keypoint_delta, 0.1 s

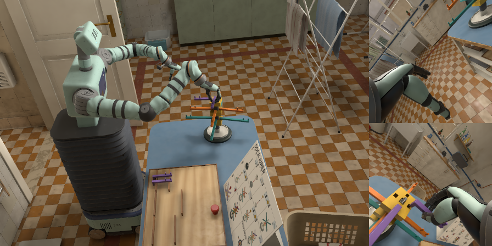R 42 990 1438, 3 100 -5, 95 -4 -30, 8, tips 13 29 104, 20 48 105, 5 50 105. L -157 1106 1874, 0 100 0, -100 0 -3, 81, tips 13 10 103, 18 -89 104, 3 -90 105. Base. Camera 1256, -6 61 79, 99 10 0

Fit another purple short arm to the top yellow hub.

R501497503505500492490501497t502509497i499494498m499497498 L500500501 B500500500
